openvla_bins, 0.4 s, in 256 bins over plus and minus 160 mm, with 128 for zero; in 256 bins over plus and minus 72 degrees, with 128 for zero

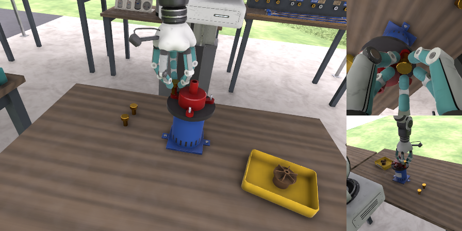R 5 -98 588, 2 82 57, 53 -49 69, 33, tips 0 -24 147, 23 -7 146, 14 19 147, -15 20 147, -23 -8 146. Base. Camera 475, 7 -79 -60

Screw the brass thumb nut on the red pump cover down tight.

128 130 129 128 127 128 52 128 128 128 128 128 128 128 128 128 128 128 128 128 128 128 128 128 128
